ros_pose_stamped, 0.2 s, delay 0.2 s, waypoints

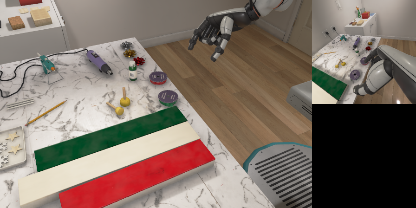R 374 466 211, -21 65 -73, 98 16 -13, 69, tips 22 5 177, 22 127 179, 9 62 105, -14 57 93, -30 56 84. Camera -333 972 702, 68 -31 -66, -41 -91 0
pose: {position: {x: 0.3745, y: 0.4664, z: 0.2105}, orientation: {x: -0.621, y: -0.693, z: -0.187, w: 0.315}}
gripper: {position: 0.0685}
thumb: {thumb_x: 0.0215, thumb_y: 0.0049, thumb_z: 0.1769}
index: {index_x: 0.0218, index_y: 0.1275, index_z: 0.1785}
middle: {middle_x: 0.0086, middle_y: 0.0619, middle_z: 0.1046}
ring: {ring_x: -0.0144, ring_y: 0.0566, ring_z: 0.0934}
little: {little_x: -0.0304, little_y: 0.0557, little_z: 0.0840}

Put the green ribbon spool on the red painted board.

pose: {position: {x: 0.3825, y: 0.4767, z: 0.1912}, orientation: {x: -0.626, y: -0.692, z: -0.189, w: 0.306}}
gripper: {position: 0.0707}
thumb: {thumb_x: 0.0207, thumb_y: 0.0032, thumb_z: 0.1768}
index: {index_x: 0.0218, index_y: 0.1301, index_z: 0.1785}
middle: {middle_x: 0.0086, middle_y: 0.0620, middle_z: 0.1056}
ring: {ring_x: -0.0146, ring_y: 0.0566, ring_z: 0.0941}
little: {little_x: -0.0301, little_y: 0.0558, little_z: 0.0851}
